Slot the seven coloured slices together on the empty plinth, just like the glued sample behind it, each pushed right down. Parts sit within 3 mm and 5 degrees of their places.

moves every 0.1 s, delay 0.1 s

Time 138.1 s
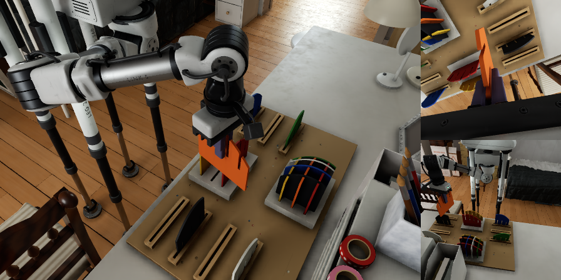C547 R503621359501600504433504426005e417588372

R505499544501460498500e499498501
R505502544501460498500e503508496
R505505543500460498500e502501499
R505508543500460498500e504501498
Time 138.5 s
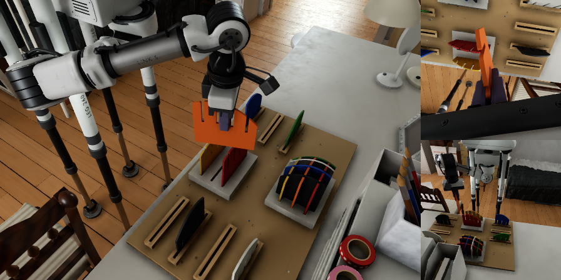C547 R505621377502600505486505401005e417588373

R505513542500461497500e507511494
R505521537501461497500e507517492
R504530530500461497500e503513495
R503539520500461497500e502523493
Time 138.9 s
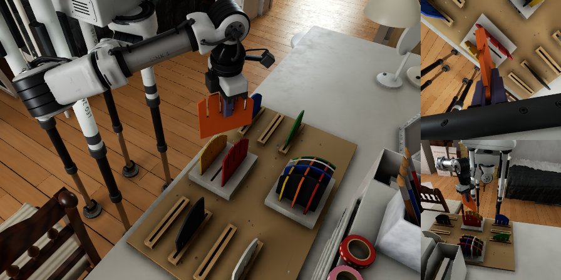C547 R506627394503600506542504409005e419591371

R501545510500463497500e501536491
R501549503500471497500e499539493
R500548500499480498500e497534496
R499537500499489499500e497522499
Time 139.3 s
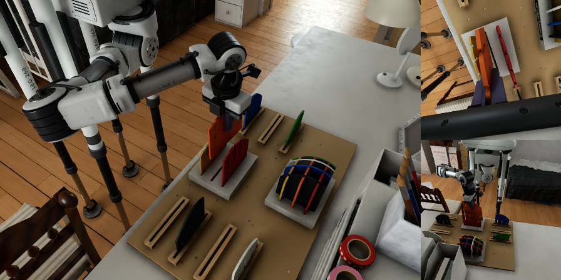C547 R507647398505600508579501439005e420603368

R500523500e498514499
R500510499500499500500e500505500
hold
hold
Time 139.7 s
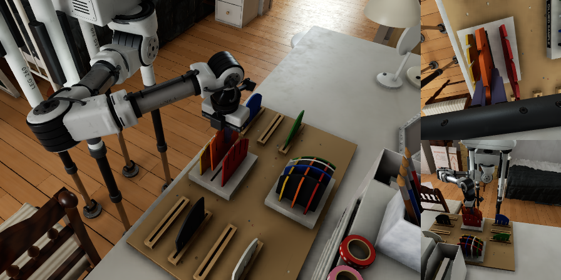C547 R507656398504600508584501445005e419610367

hold
R500503500
R500507500
R500513500
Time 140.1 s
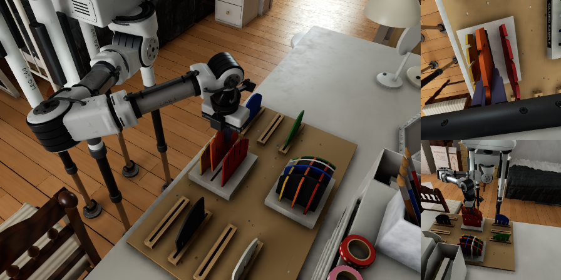C547 R507656398505600508583501445005e419610367

R500517499
R500517500
R500514500
R500510500
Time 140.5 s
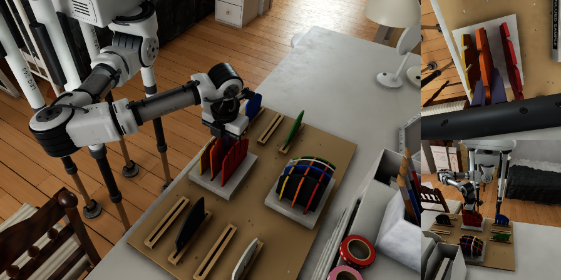C547 R507663398505600508583501445005e418614367

R500508500
R499507499
R499505499
R498504497
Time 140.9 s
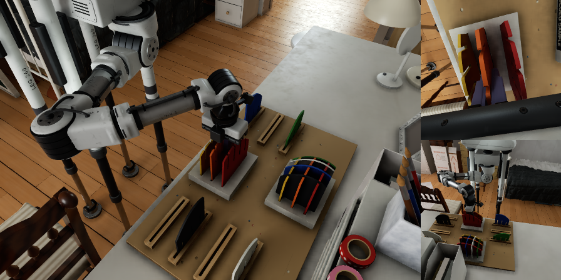C547 R507666398505600508584500445005e418616367

R497503496
R497503495499500501500
R497503496498500502500
R498504497496501503500
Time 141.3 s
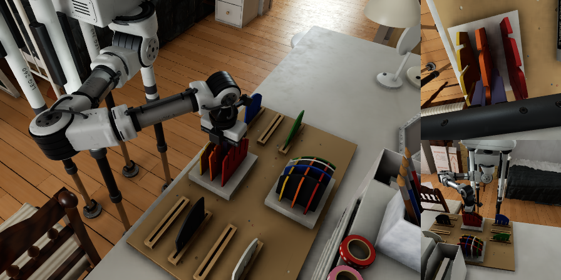C547 R506667397505600508584500445005e417617368

R499505498495501504500
R500507499494500504500
R500509500494500504500
R500511500e510493496
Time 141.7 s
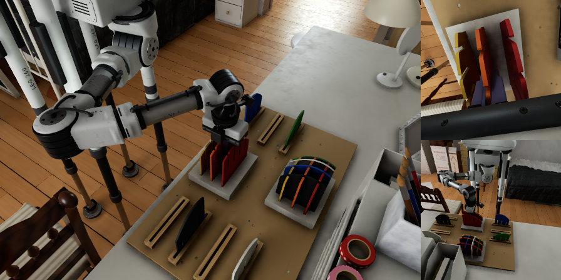C547 R507668398502600503584500445005e420616367

R500511500497500503500e509496498
R500508500e504499498
hold
hold
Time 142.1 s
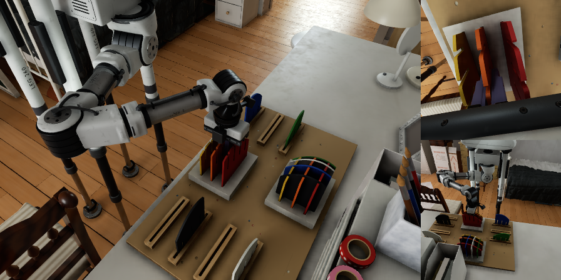C547 R507669398500600501584500445005e422614366

hold
R500504499
R500502500499500501511
R500501500
hold
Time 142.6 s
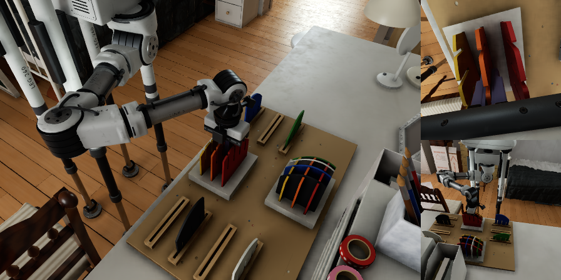C547 R507669398500600501584501445005e423614366

hold
hold
hold
R499493500
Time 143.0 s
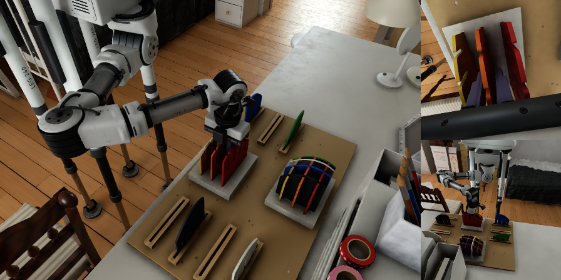C547 R507670398499600500584500445016e423614366

R500484500
R500469500
R500458500
R499450500e501474502
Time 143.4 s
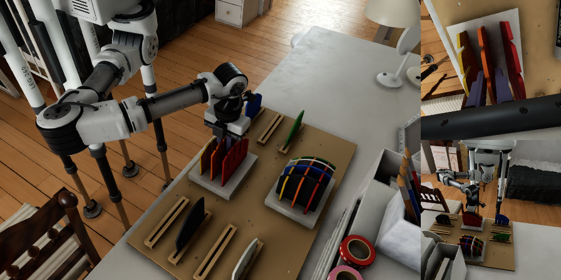C547 R507663398499600500584500445016e423611366

R498451496501500500504e497471504
R492465479e482468510
R484482461500500500509e470482512
R480494451e467498511
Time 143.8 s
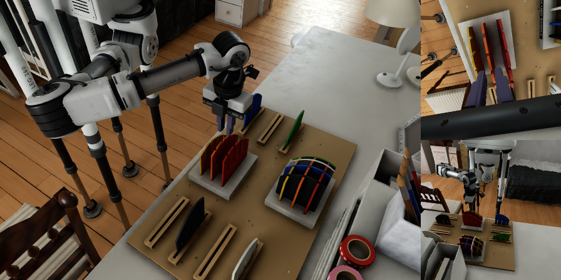C547 R506644395499600500584500445019e421599368

R480498450500500500504e472506509
R479500450e475494512
R479500449500501500500e478491512
R479502449e483500508
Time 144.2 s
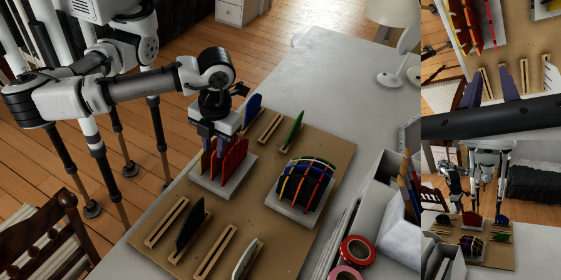C547 R497643374500600500584500445029e408598373

R480506451e488508504
R483516457500500500500e491512502
R486523465e493514501
R492524479e495515500
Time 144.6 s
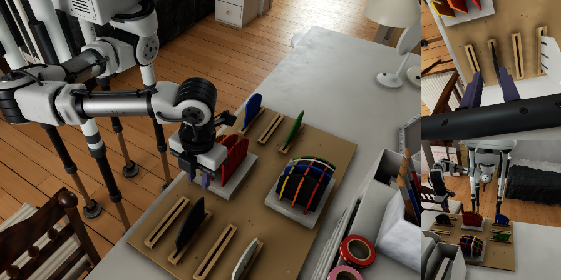C547 R489646354500600501583501444029e403599375

R497519491e497509500
R500511499
hold
hold
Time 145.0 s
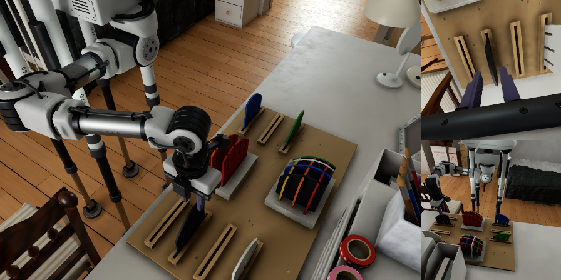C547 R487654348500600501583501445029e402604375

R500500500
R500501500
R500505500
R500512500500500500495
R499523499
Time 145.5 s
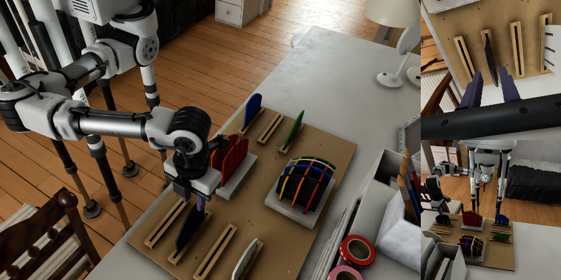C547 R487655348500600501583500445029e402604375

R499532499500500500490
R500537500e497517500
R500535500500500500491
R500527500
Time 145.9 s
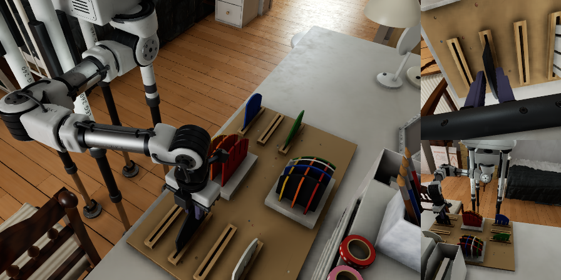C547 R487667348500600501583500445019e401611374

R500517500
R500508500
hold
hold
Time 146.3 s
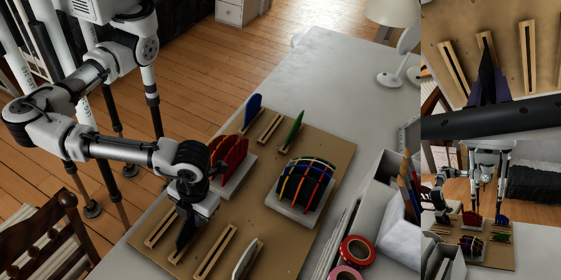C547 R487675348500600501583501445014e401615374

R500500500500500500486
hold
hold
hold
hold
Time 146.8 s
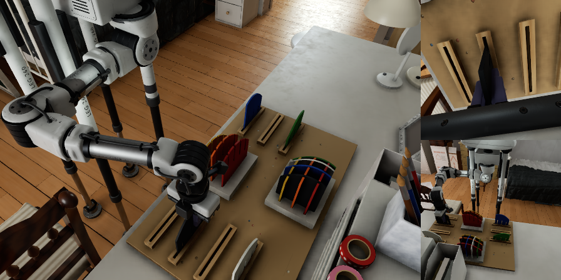C547 R487675348500600501583500445005e401615374

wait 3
R500495500
R500488500
R500480500
R500473500500502500500e499484501
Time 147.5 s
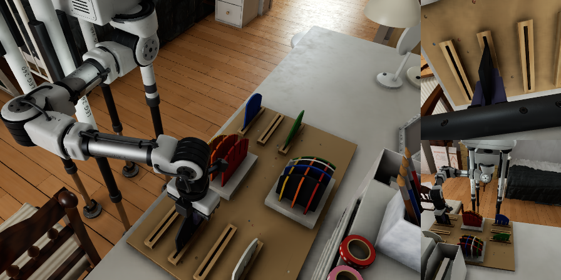C547 R487672348500600501583500445004e401614374

R501462502500510500500e500479501
R502451503501520499500e503474501
R503447506501530499500e504470502
R504447509501537500500e505467503
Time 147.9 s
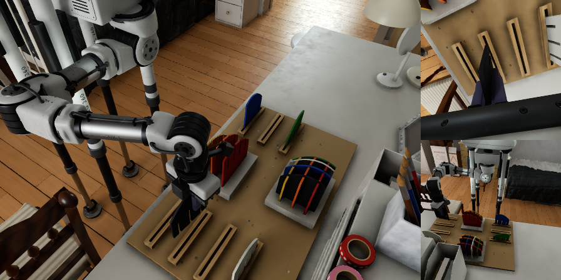C547 R488655349501600501571500429004e401606375

R506449514501540500500e505465505
R509452519502541500500e507464506
R513459528502541500500e508465507
R517468536502541500500e509466508
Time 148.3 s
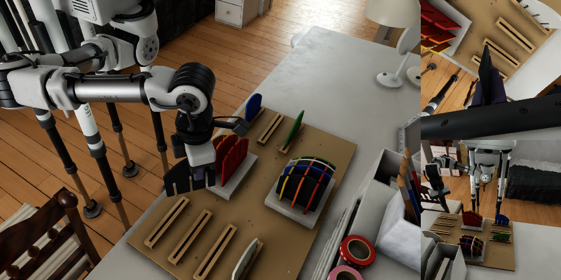C547 R490634355501600502520502402004e403591377

R521482544502541500500e510475505
R522493547502540501500e513487499
R522499548501535501500e516498493
R520502544501527500500e517502491
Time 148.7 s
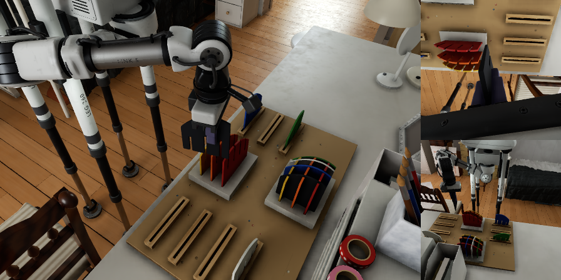C547 R499627374501600503463503407004e408580379

R515506532501516500500e512502493
R508509518501507500500
R503507507
hold
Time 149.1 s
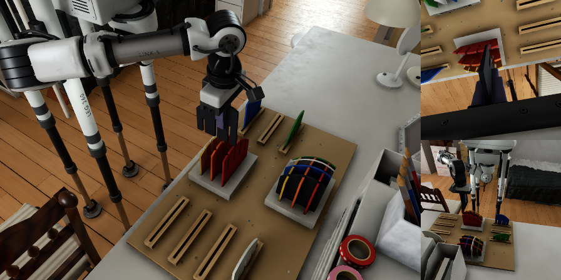C547 R504629386502600503445504417004e413581376

hold
hold
R500503499
R500506499
R500512500
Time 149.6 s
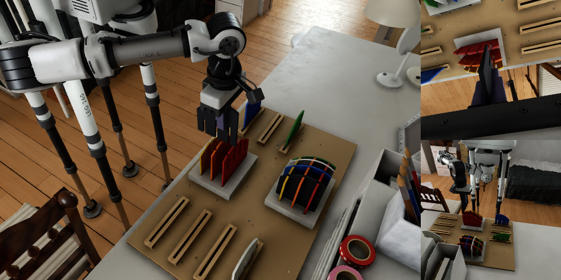C547 R504630385502600504445504417004e413581376

R499516500
R499518500
R500517499
R500516500e499504499
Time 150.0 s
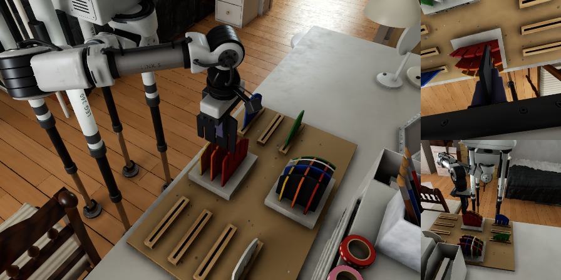C547 R504637386502600504445504417004e413584375

R500515500
R500514500
R500515500
R500518500
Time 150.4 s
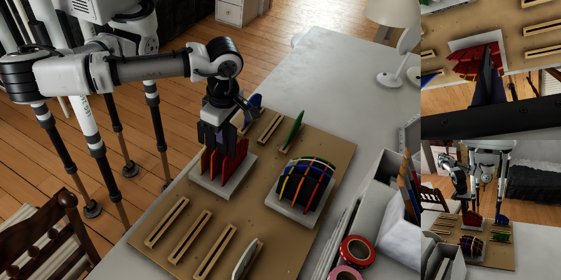C547 R504642386502600503445504417004e413586374

R500518500
R500518500
R500517500
R500515500e500505498
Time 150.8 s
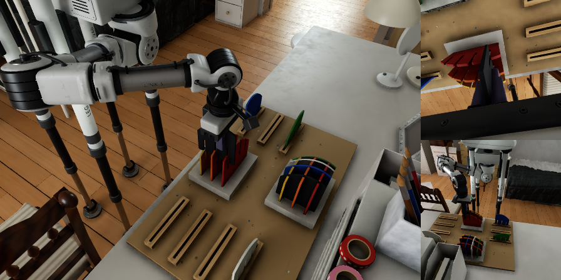C547 R504649386502600503445504417004e413589373

R499512500e500503499
R499508500e500500500
hold
hold
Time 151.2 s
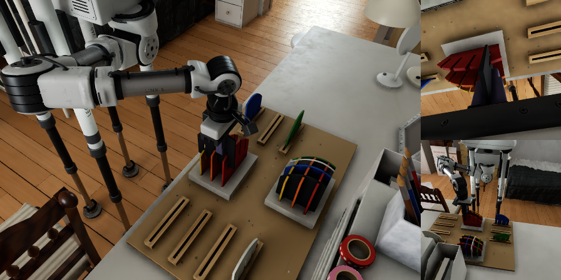C547 R504652386502600504445504417004e413590373

hold
R500505500
R500508500
R500511500
R500514500500500501500
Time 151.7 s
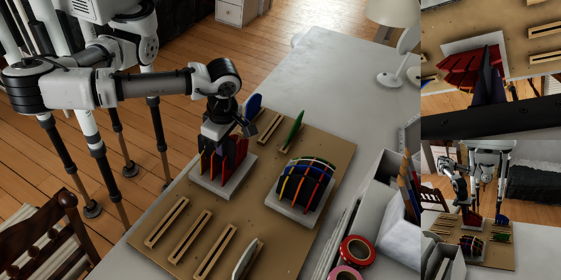C547 R504654386502600503445504417004e413591373

R500516500499500502500
R500518500498500502500
R500519500
R500517500
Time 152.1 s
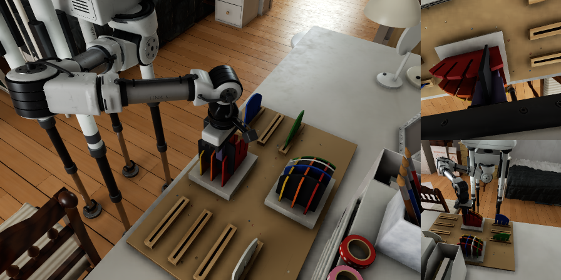C547 R504659386501600501445502417004e414592372

R500517500500500501500
R500518500
R500518500e502505498
R500517500
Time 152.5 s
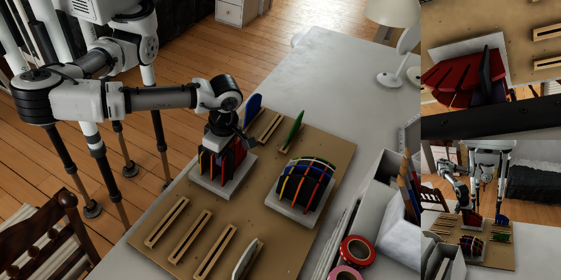C547 R504665386500600501445501417004e415595371

R500516500
R500515500
R500512500
R500510500
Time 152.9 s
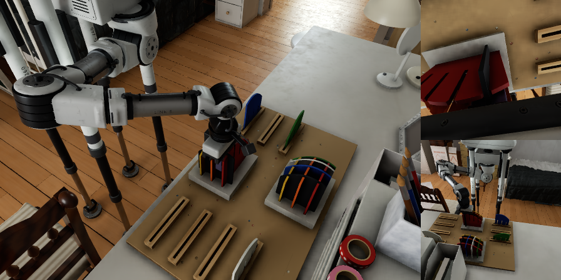C547 R504669386500600501445501417005e416597370

hold
hold
R500506500
R500502500500500500511
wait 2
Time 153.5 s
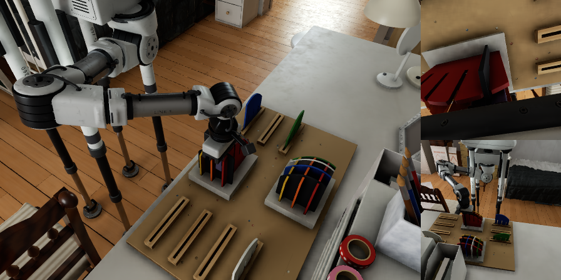C547 R504669386500600501445501417004e416597370

hold
hold
hold
hold
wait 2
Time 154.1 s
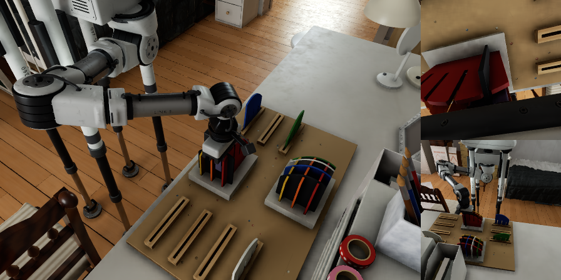C547 R504670386500600501445501417014e416597370

R500499500
hold
hold
hold
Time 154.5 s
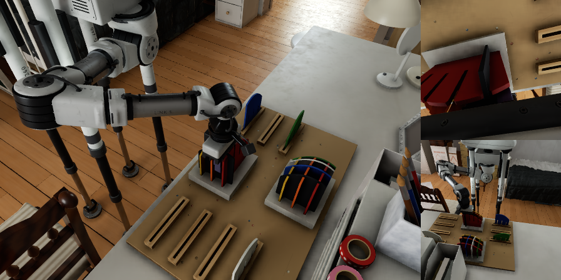C547 R504670386500600501445501417015e416597370

R500494500
R500485500
R500471500e498484505
R500460501e498480506
